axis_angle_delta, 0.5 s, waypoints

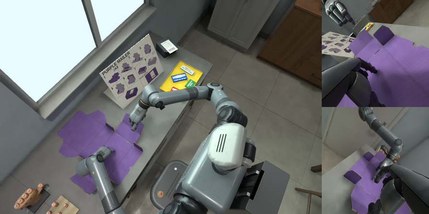R 475 -69 144, 8 9 -99, 7 99 10, 32, tips 17 13 110, 27 79 111, 6 44 75, -13 40 67. L 534 161 17, 11 -3 -99, -1 100 -3, 64, tips 17 10 122, 28 -97 126, 6 -44 75, -13 -40 67. Camera 189 248 1232, 19 -40 -90, -83 -55 6

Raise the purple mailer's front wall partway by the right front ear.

right position: -1.4 1.1 0.2; rotation: -0.20 -0.24 0.95 3.2; gripper: 3.2; thumb: 0.0 0.0 0.0; index: 0.0 0.0 0.0; middle: 0.0 0.0 -0.1; ring: 0.0 0.0 0.0
left position: -0.2 0.1 -1.7; rotation: 0.79 0.60 0.12 0.6; gripper: 5.0; thumb: 0.2 -0.4 0.0; index: -0.1 0.6 0.1; middle: 0.0 0.0 0.0; ring: 0.0 0.0 0.0
